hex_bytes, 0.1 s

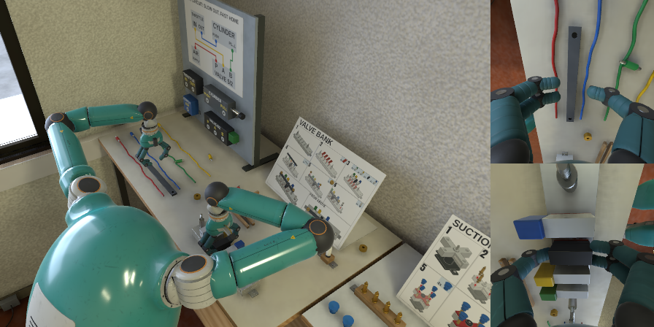R -67 997 861, 2 100 4, -80 5 -60, 51, tips 0 -36 136, 12 31 131, -12 31 131. L -354 981 1282, -1 100 0, 81 1 59, 36, tips 0 29 130, 12 -24 131, -12 -24 131. Base. Camera 1048, 1 61 79, 100 -1 0

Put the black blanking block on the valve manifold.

800800815800800800B82800800800800800800800800800800800800800800800C3A8007D8800800800800800800800800800800
